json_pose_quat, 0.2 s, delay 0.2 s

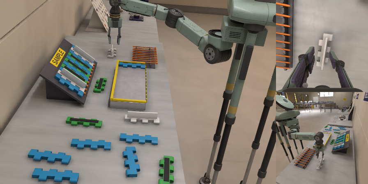R 843 -206 99, -1 1 -100, 94 35 -1, 41. Base. Camera 372 1665 769, 14 -87 -47, -98 -19 7
{"arm": {"position": [0.843, -0.206, 0.099], "rotation": [0.007, -0.569, -0.822, -0.002], "gripper": 0.041}, "base": [0.000, 0.000, 0.000]}

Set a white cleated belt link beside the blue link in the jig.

{"arm": {"position": [0.857, -0.223, 0.079], "rotation": [-0.002, -0.614, -0.789, 0.000]}}
